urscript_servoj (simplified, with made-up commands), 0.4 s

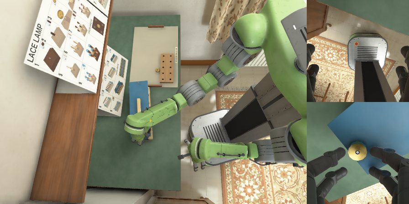R joints -16 16 58 35 127 139 -81, 602 -50 157, 0 1 -100, -72 -70 -1, 36, tips 18 -26 147, 18 26 146, -18 26 147, -18 -26 146. L joints -16 -55 93 81 105 165 -149, 374 121 177, 1 0 -100, 0 -100 0, 126, tips 18 74 147, 18 -74 147, -18 -74 147, -18 74 147. Torso joints 754. Base. Camera 514 168 1213, -2 -34 -94, -96 27 -8
right: servoj([-0.2853, 0.2808, 1.0186, 0.6160, 2.2116, 2.4261, -1.4137])
right: rq_move(182)
right: set_thumb([0.018, -0.026, 0.147])
right: set_index([0.018, 0.026, 0.146])
right: set_middle([-0.018, 0.026, 0.147])
right: set_ring([-0.018, -0.026, 0.146])
left: servoj([-0.2780, -0.9532, 1.6220, 1.4217, 1.8255, 2.8787, -2.6072])
left: rq_move(0)
left: set_thumb([0.018, 0.074, 0.147])
left: set_index([0.018, -0.074, 0.147])
left: set_middle([-0.018, -0.074, 0.147])
left: set_ring([-0.018, 0.074, 0.147])
set_torso([0.754])
set_base([0.000, 0.000, 0.0000])

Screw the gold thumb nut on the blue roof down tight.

right: servoj([-0.2783, 0.2405, 1.0900, 0.5620, 2.2394, 2.3823, -1.7777])
left: servoj([-0.2779, -0.9534, 1.6214, 1.4227, 1.8255, 2.8783, -2.6071])
set_base([0.000, 0.000, -0.0001])
